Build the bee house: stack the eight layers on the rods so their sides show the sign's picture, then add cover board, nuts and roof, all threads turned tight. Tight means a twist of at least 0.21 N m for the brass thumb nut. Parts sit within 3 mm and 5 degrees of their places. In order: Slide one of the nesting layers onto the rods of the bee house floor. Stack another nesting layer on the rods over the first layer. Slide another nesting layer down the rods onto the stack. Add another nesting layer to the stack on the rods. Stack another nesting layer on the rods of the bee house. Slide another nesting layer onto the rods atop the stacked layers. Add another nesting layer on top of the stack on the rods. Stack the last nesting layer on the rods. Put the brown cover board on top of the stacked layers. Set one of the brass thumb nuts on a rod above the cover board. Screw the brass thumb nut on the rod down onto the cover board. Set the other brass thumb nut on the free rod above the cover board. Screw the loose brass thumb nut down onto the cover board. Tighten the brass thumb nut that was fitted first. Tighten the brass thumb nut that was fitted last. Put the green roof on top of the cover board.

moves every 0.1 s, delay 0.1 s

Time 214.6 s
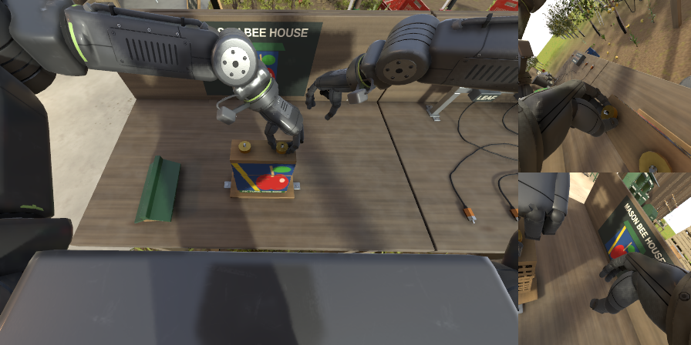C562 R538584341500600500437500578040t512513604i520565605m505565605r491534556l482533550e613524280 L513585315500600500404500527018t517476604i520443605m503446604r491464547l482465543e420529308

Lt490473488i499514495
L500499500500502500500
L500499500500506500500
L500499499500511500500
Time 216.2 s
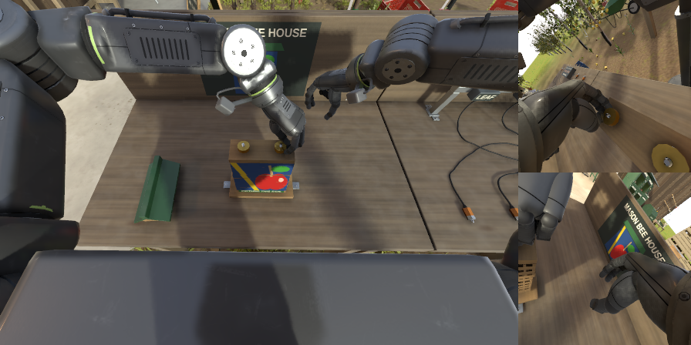C562 R537584342499600500437500578040t512513604i520565605m505565605r491534556l482533550e611524281 L513585315500600500411500545000t502454596i520449605m505451605r491464547l482465543e421533311

L494494498t511514506i499503499m500501499r500500501
L494489498t511515507i499502499m500500499r500501502l500500501
L494484497t510515507r500501503l500501502
L495484497t510513506i500502499r500501503l501501503
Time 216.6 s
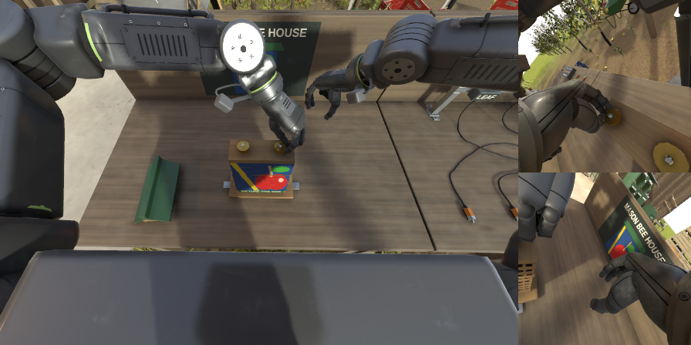C562 R537584341499600500437500578040t512513604i520565605m505565605r491534556l482533550e611524281 L513583315500600500411500545000t503460599i520447606m505449605r491464548l482465543e421533310

L496486497m500501500l500500501
Lt502506501i501496501m500497501l500500501
L501495499t501511501i500491501m500490501r500500502l500500502
Lt500514501i500487501m500487501l501502505
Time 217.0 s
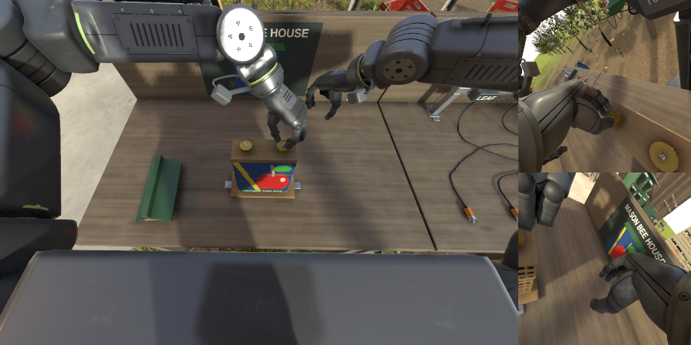C561 R538583342500600500437500578040t512513604i520565605m505565605r491534556l482533550e613524281 L513579315500600500411500545013t512473604i520447605m505448605r491465551l482466545e422531310

Lt500511500i500490500m500489500l501501504
Lr500500502
Ll500500501
hold
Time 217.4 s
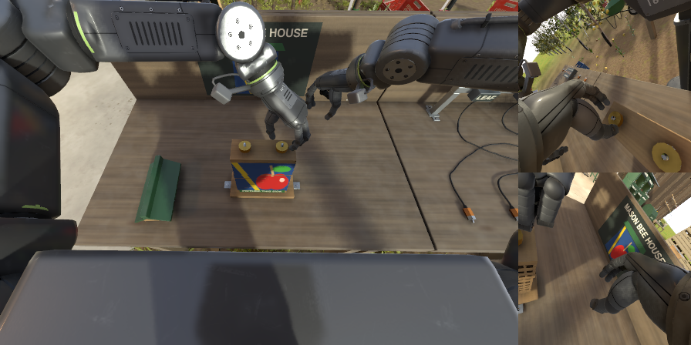C562 R538584342499600500437500578040t512513604i520565605m505565605r491534556l482533550e613524281 L513579315500600500411500545037t512485604i520436606m505436605r491465553l482467550e422531310

Lr500500501
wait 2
L499499499500487500500r500501501e494488495
L499499499500474500500
L499499499500465499500
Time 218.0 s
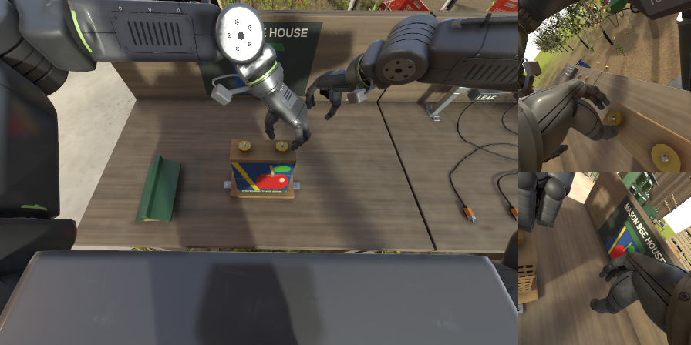C562 R538584342499600500437500578040t512513604i520565605m505565605r491534556l482533550e612524281 L513579315499600500408499540038t512486604i520436605m505435605r492466555l482467550e421530310

L499499499500462499500
L499499499500462499500e498460484
L500499499500462499500
L500499499500463499500
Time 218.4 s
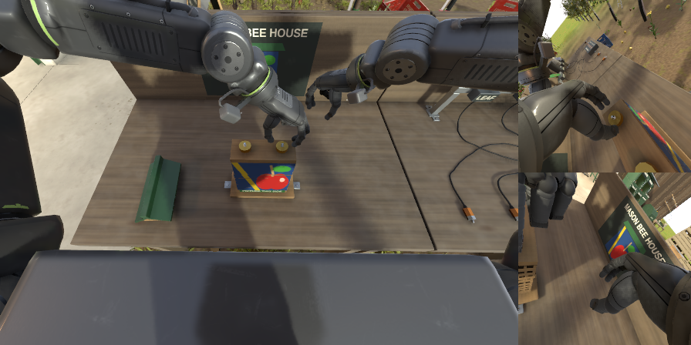C562 R538584342500600500437500578040t512513604i520565605m505565605r491534556l482533550e613524281 L513579315499600500400499501038t512486604i520436605m505435605r492466555l482467550e419521306

L500499499500463499500
L499499498500463500500
L499499498500462500500
L499499499500460500500e523474489
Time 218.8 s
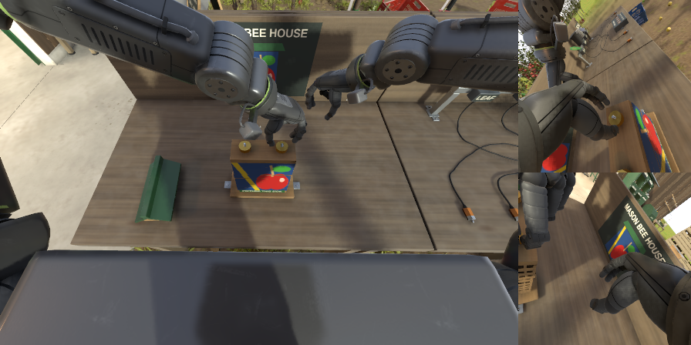C561 R538584342500600500437500578040t512513604i520565605m505565605r491534556l482533550e612524281 L513579315499600500407499462038t512486604i520436605m505435605r492466555l482467550e423506300

L500499500501460499500
L500502500501470499500
L500505499501482499500
L499510499
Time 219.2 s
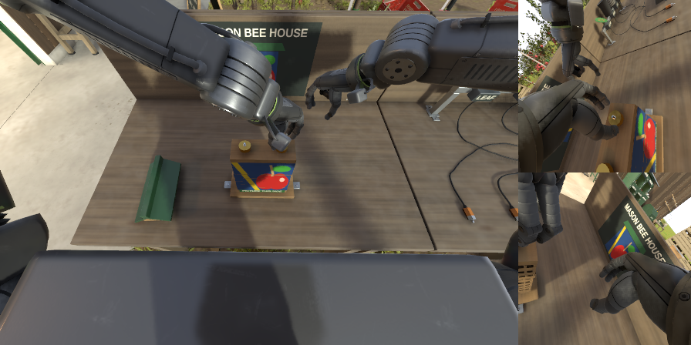C561 R538584342499600500437500578040t512513604i520565605m505565605r491534556l482533550e612524281 L513580315499600500428500431038t512486604i520436605m505435605r492466555l482467550e429499298

L499514499
L499514499
L499512499
L499508499
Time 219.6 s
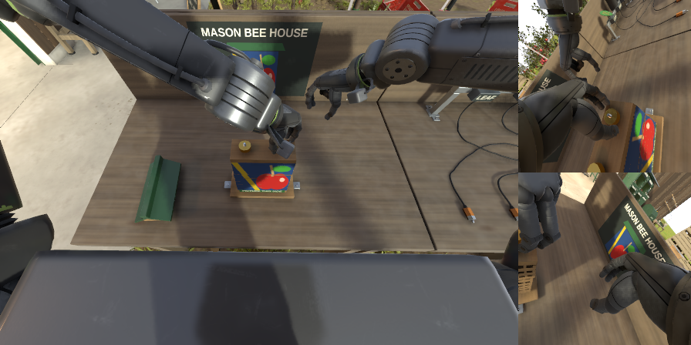C562 R538584342500600500437500578040t512513604i520565605m505565605r491534556l482533550e612524281 L513583315500600500431500428038t512486604i520436605m505435605r492466555l482467550e431501300

hold
hold
hold
hold
L499500498t500497500i500503500m500503500
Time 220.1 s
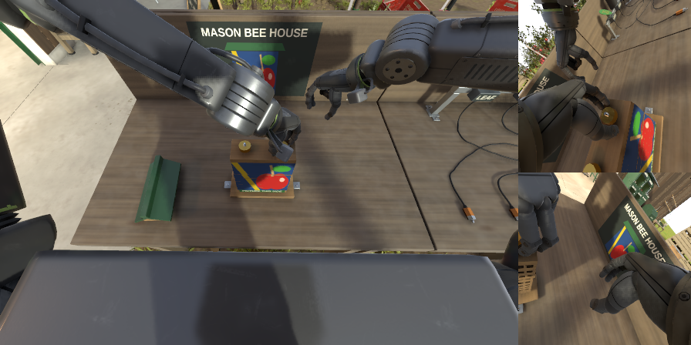C561 R538584342499600500437500578040t512513604i520565605m505565605r491534556l482533550e612524281 L513585315500600500431500428038t512486604i520436605m505435605r492466555l482467550e432503301

L499501498t500493500i500508500m500508500
Lt500488500i500512500m500512500
Lt500497500i500502500m500501500
Lt501488497i499506498m500505498r500500499l500500499
Lt502478492i498510496m500509495r500500497l501500498
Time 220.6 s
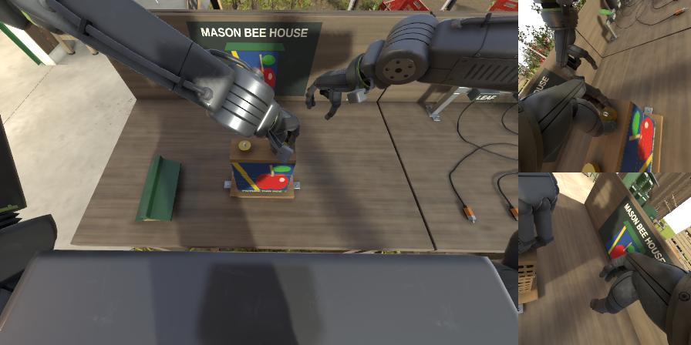C561 R538584342499600500437500578040t512513604i520565605m505565605r491534556l482533550e612524281 L513585315500600500431500428024t512479605i520443606m505442605r492466555l482467550e432503301

Lt503471488i498515495m499514494
Ll501500498
L500499499500506500500i498515495m499514495r500500498l501500498
L500499500500513500500t503473489r500500498e494498498
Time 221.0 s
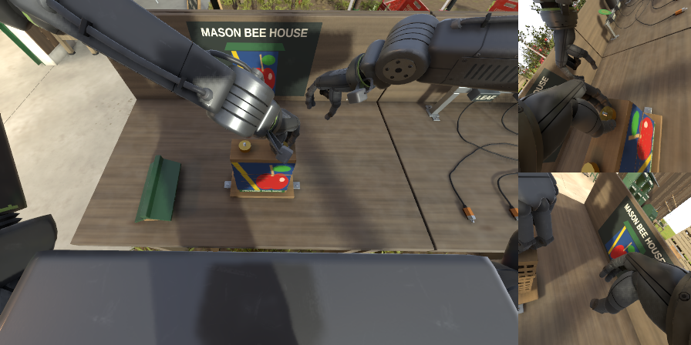C561 R538583342499600500437500578040t512513604i520565605m505565605r491534556l482533550e612524281 L513586315500600500430500428019t513476604i520445605m504444604r492466552l483467548e432503301

L499499499500522500500r500500498l500500498
L499500499500529500500t502472488r500500498l500500498e493493494
L499500498500534500500e494494494
L499499499500535499500m501512495r500499498l500499498e491503499
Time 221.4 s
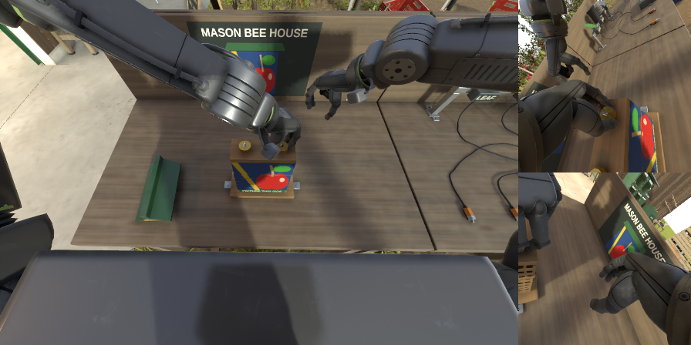C562 R538584342500600500437500578040t512513604i520565605m505565605r491534556l482533550e612524281 L513586315499600500416499446018t516476604i520445605m504445604r492466550l482467545e430502300

L500499498500532499500
R499499498 L500499498500528498500t496474488m501511495r500499498
L500499497500519499500t493474489l500499499
L500499497500512499500
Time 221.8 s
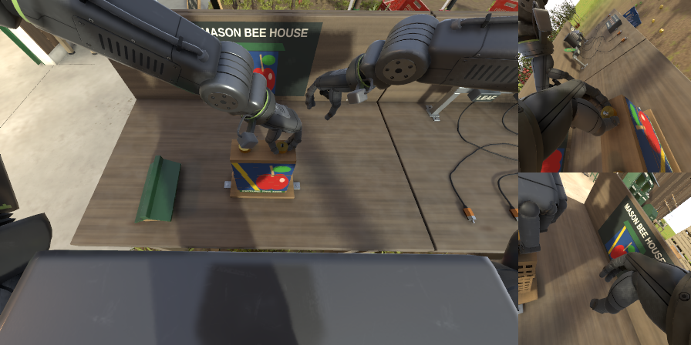C562 R538584341499600500437500578040t512513604i520565605m505565605r491534556l482533550e613524281 L513586315500600500403500475017t521475604i519444605m504447604r492465548l482466544e427504300

Lt490474489m501509496r500499499
Lt489474488
Lt488474488
hold
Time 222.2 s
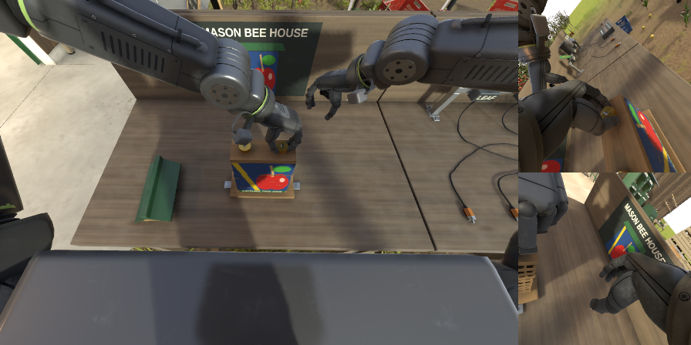C562 R538584341500600500437500578040t512513604i520565605m505565605r491534556l482533550e613524280 L513586315500600500402500482017t521475604i519444605m505447604r492464547l482465543e425507301

Lt486473488
L499499497500505500500
L499499497500510500500t485473488
L500499497500514500500
L499499498500516500500
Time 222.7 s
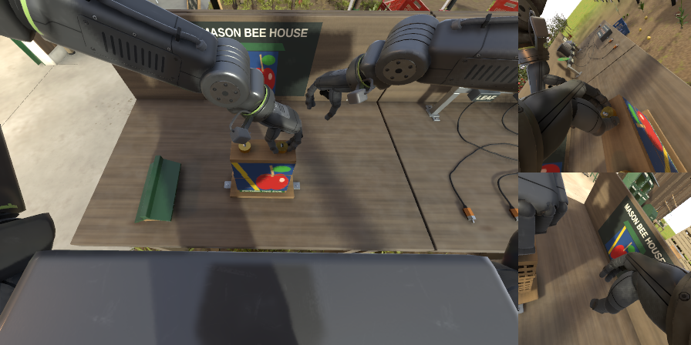C562 R538584341499600500437500578040t512513604i520565605m505565605r491534556l482533550e612524281 L513585315500600500401500486018t520475604i519444605m505446604r492464547l482465543e423509302

L499500498500513500500
Li499509497m500513494
Lt488476488i499507498m499514494
hold
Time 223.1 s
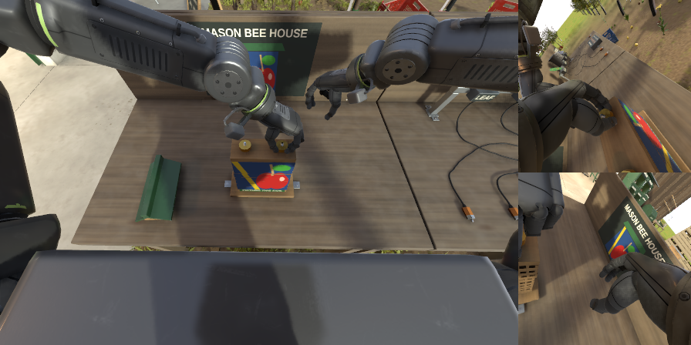C561 R538583342500600500437500578040t512513604i520565605m505565605r491534556l482533550e613524282 L513586314500600500400500499015t516473604i520449604m506444605r492464547l482465543e421516306

hold
hold
R499500500500500499500 Lt494481492i500505498m500511495
Lt496494498i500502500m500504499
Lt500501500i500499500m500499500
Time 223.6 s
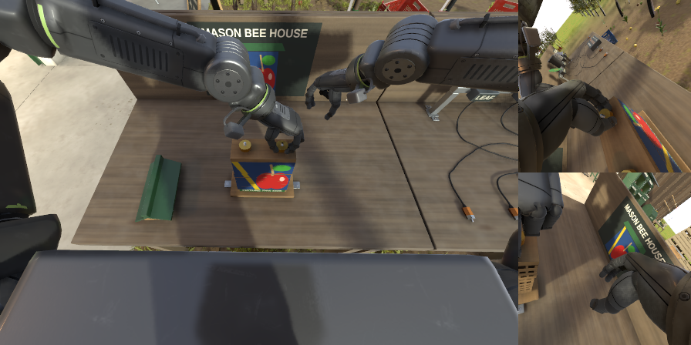C561 R538584342500600500437500578040t512513604i520565605m505565605r491534556l482533550e612524282 L513586314500600499400500499014t516473603i520449604m505444605r492464547l482465543e421517306

L499499503t499501500i499499500m500499500
Lt498501500i499498500m500498500
Lt497502500i500498500m500498500
Lt495506500i500495500m500494500r500501501l500500501
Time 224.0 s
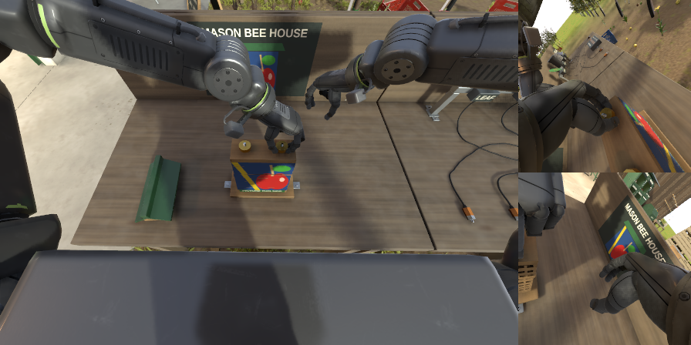C561 R538584342500600500437500578040t512513604i520565605m505565605r491534556l482533550e612524282 L513586315500600499400500500019t520476604i520447605m505442605r492464547l482465543e421517306

Lt494511500i500489500m500492500r500502503l500501503
L500494499t494511500i499488500m500494500r500501505
L498487498t497506500i500492500r500501504l501501505
R496499496501498500500 L492475498i500498500
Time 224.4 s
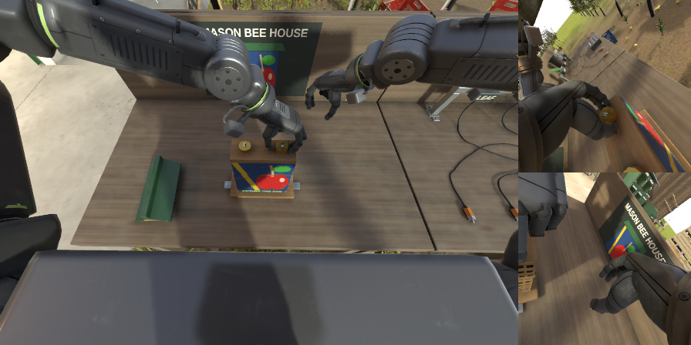C562 R538584341500600500437500578040t512513604i520565605m505565605r491534556l482533550e612524281 L513585315500600500400500500038t514486604i520436605m505435605r492466550l482466545e421517305

R490498493500496500500 L482465499r500500502l500501503e479491486
R479497488500492500500 L466458499r500500502
R468496482500488500500 L452454500l500500501
R456494475500484500500 L443453499r500500502
